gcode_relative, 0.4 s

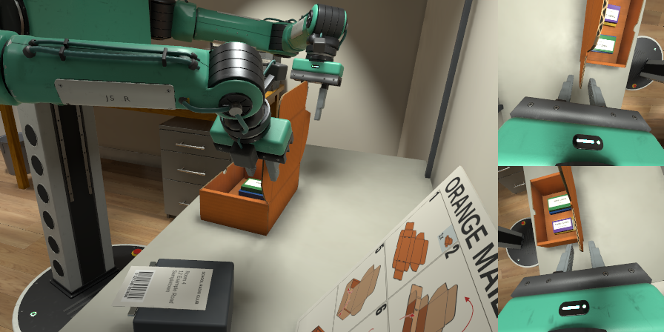R 693 -85 958, -15 57 -81, 97 23 -2, 30. L 622 216 981, 3 -26 -96, -98 -19 2, 30. Base. Camera 1009 -572 1213, -53 75 -39, 81 59 3

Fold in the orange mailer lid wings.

T1 G91 G1 X-0.4 Y0.3 Z0.1 A0.0 B0.1 C-0.3 S0.4
T2 G91 G1 X0.3 Y0.3 Z-0.4 A0.0 B-0.1 C0.2 S0.0
